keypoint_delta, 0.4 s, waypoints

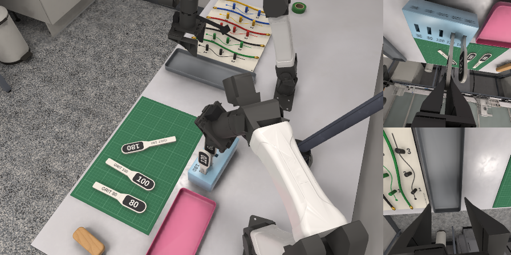R 21 716 811, -6 100 2, -30 0 -95, 75. L 47 656 380, -54 77 34, -52 0 -85, 7. Camera 836, 0 84 55, 100 0 0

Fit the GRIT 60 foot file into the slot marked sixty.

L510448514503499506496499494
